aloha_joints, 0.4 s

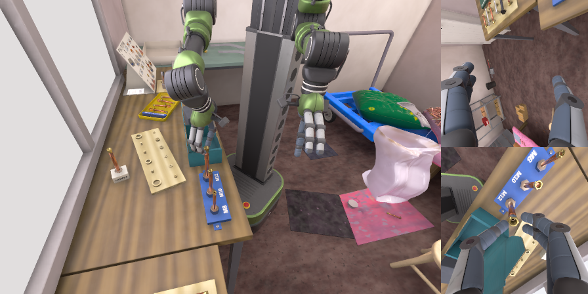R joints -38 31 47 18 -108 29, 466 115 169, 8 5 -100, 98 15 9, 21, tips 0 -19 146, 12 19 147, -12 20 147. L joints 29 -23 122 0 -94 1, 380 389 258, 62 35 -71, -61 -35 -71, 126, tips 0 75 145, 12 -74 147, -12 -74 147. Torso joints 829. Base. Camera 817 478 601, -58 -49 -65, -65 76 1
[0.508, -0.399, 2.124, -0.001, -1.633, 0.012, 1.00, 0.000, 0.075, 0.145, 0.012, -0.074, 0.147, -0.012, -0.074, 0.147, -0.656, 0.536, 0.820, 0.319, -1.879, 0.501, 0.17, 0.000, -0.019, 0.146, 0.012, 0.019, 0.147, -0.012, 0.020, 0.147, 0.829, 0.000, 0.000, 0.000]

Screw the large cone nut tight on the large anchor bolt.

[0.508, -0.400, 2.125, -0.001, -1.632, 0.012, 1.00, 0.000, 0.075, 0.145, 0.012, -0.074, 0.147, -0.012, -0.074, 0.147, -0.761, 0.616, 0.681, -0.299, -1.857, -0.555, 0.17, 0.000, -0.019, 0.146, 0.012, 0.019, 0.146, -0.012, 0.019, 0.147, 0.829, 0.000, 0.000, 0.000]
